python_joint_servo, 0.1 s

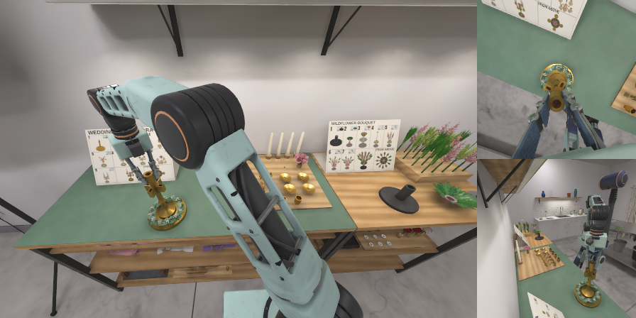R joints -46 36 4 67 -3 76 11, 427 443 251, 2 1 -100, 63 -78 0, 30. Torso joints 391. Base. Camera 5 132 677, 76 -3 -64, -4 -100 0
arm.servo_j([-0.795, 0.633, 0.078, 1.164, -0.050, 1.325, 0.187])
arm.gripper.move(0.030)
torso.move(0.391)
base.move(0.000, 0.000, 0.000)

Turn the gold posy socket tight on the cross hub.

arm.servo_j([-0.853, 0.637, -0.022, 1.159, 0.010, 1.333, 0.657])
arm.gripper.move(0.018)
